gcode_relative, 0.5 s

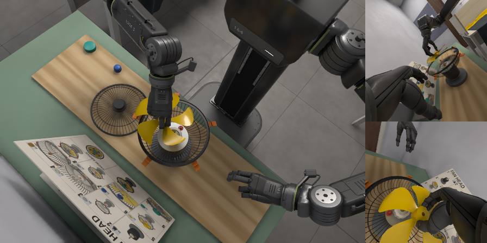R 473 -47 217, 0 -1 -100, 75 67 0, 29, tips 12 18 104, 20 60 105, 5 60 105, -8 35 47, -18 34 43. L 468 236 212, 14 -36 -92, -32 86 -39, 70, tips 13 2 105, 20 -80 105, 5 -80 106, -8 -34 55, -18 -33 50. Base. Camera 721 147 947, -34 -18 -92, -66 74 10

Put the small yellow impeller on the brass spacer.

T1 G91 G1 X-2.3 Y16.9 Z-5.3 A0.0 B0.0 C0.0 S14.1
T2 G91 G1 X-0.1 Y0.1 Z0.0 A0.0 B0.0 C0.0 S69.5
